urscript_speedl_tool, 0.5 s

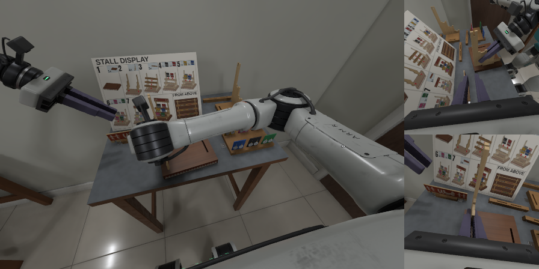R -147 356 329, -24 69 68, 94 0 33, 6. L -294 267 349, 69 71 16, 23 0 -97, 19. Base. Head -14 46. Camera 1239, 0 72 69, 100 0 0

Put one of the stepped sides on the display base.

speedl(in_tool([-0.018, 0.001, 0.017, 0.00, 0.00, 0.00]), a=5) # right
rq_move(255) # right
speedl(in_tool([0.000, 0.000, 0.000, 0.00, 0.00, 0.00]), a=5) # left
rq_move(216) # left
set_base([0.000, 0.000, 0.000])
set_head([0.00, 0.00])
